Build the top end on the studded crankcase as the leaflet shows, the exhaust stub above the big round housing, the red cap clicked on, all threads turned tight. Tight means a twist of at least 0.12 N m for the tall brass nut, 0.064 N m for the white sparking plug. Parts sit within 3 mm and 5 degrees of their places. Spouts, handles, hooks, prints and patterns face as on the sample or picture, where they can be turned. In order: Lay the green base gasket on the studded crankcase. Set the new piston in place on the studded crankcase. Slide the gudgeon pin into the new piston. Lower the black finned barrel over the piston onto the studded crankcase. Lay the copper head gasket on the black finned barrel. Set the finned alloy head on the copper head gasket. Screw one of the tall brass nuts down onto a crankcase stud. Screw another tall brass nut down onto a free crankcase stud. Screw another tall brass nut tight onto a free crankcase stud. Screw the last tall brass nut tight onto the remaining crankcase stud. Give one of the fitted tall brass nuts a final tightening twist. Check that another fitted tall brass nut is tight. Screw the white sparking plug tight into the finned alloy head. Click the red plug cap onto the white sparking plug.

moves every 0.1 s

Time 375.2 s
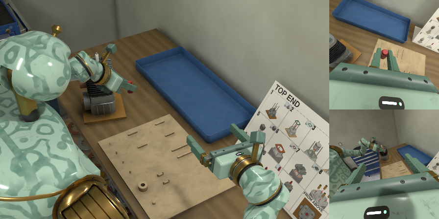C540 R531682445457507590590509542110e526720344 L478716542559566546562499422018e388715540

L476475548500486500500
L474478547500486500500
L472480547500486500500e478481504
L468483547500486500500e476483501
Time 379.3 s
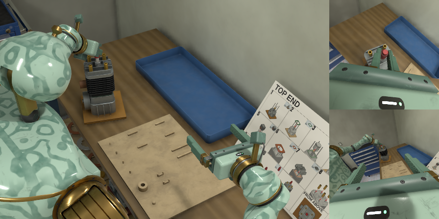C540 R531682445457507590590509542110e526720344 L447714587533565569591499458018e359694539

hold
L500499502
L500498501
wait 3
L500499500500500500500
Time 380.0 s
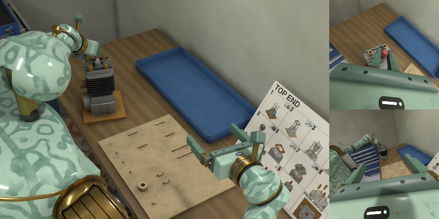C540 R531682445457507590590509542110e526720344 L447714587533565569591499458018e359694540

hold
hold
hold
L500499500501500499527
hold
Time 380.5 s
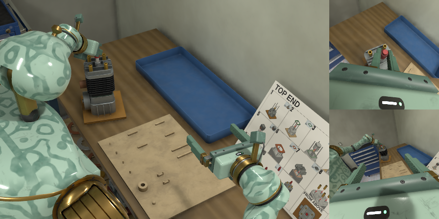C540 R531682445457507590590509542110e526720345 L447714587533565569591499458027e359694540

L500500499500500500500
hold
hold
hold
